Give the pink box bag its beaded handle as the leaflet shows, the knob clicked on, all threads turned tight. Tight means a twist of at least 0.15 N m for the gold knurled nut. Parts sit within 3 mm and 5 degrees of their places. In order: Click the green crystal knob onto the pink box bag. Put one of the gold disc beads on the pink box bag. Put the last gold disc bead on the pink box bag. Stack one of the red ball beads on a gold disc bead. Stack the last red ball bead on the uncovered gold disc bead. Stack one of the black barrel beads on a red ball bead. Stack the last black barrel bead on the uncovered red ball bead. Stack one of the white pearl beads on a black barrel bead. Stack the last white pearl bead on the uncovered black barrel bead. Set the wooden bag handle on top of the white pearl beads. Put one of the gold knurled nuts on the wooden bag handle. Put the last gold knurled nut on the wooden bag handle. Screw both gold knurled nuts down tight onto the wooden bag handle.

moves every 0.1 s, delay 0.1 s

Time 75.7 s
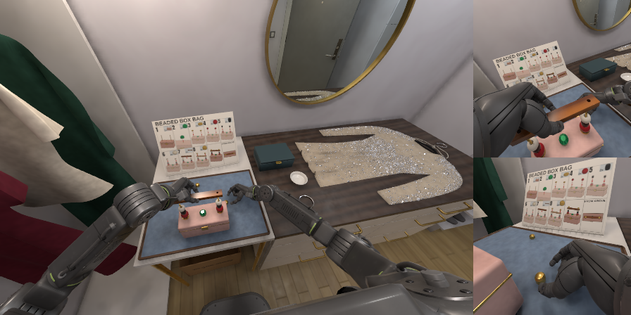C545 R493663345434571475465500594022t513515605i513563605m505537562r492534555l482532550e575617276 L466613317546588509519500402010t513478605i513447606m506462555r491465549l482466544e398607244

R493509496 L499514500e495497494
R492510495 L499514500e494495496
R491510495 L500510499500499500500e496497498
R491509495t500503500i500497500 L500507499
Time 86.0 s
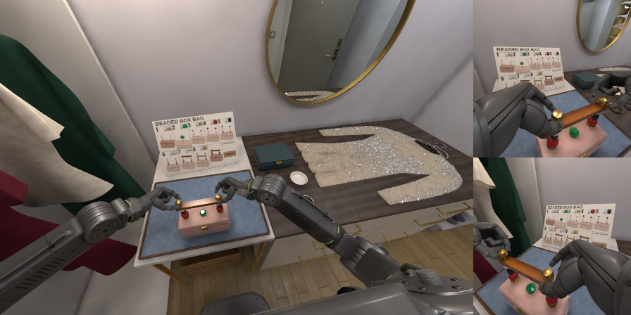C545 R484621322432570477465496594020t513516605i513562606m506536562r492534556l482533550e583616271 L450619314571570509510502401009t513478604i513448605m505463555r492465550l482466544e379587225

L501502499
L501502499
L501502499
L501501499
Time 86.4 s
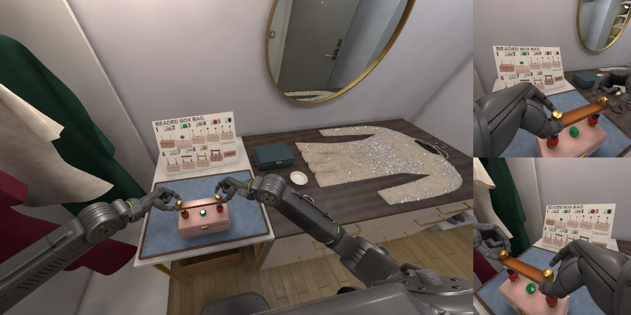C545 R484621322432570477465496594020t513516605i513562606m506536562r492534556l482533550e583616271 L450620314571570509510502401009t513478604i513448605m505463555r492465550l482466544e379587225

L501501499t501496499i500504499l500500501
L501501499t500499500i500501500l500500501
Lt500501500i500499500l500500499
Lt500501500i500499500l500500499
